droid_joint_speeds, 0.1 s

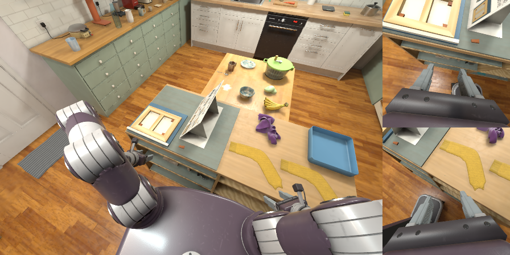R joints 70 20 45 127 101 35 -24, 238 -305 213, 50 27 -82, 49 -87 1, 66. L joints 54 32 56 102 128 41 -14, 327 355 141, 57 -9 -82, -17 -99 -1, 60. Torso joints 884. Base. Camera 14 14 931, 57 14 -81, 23 -97 0

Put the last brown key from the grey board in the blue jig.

[0.00, 0.01, -0.01, -0.01, -0.01, 0.00, 0.01, 0.30, -0.01, -0.01, 0.00, 0.00, 0.01, 0.00, 0.00, 0.37, 0.000, 0.018, -0.251, -0.42]
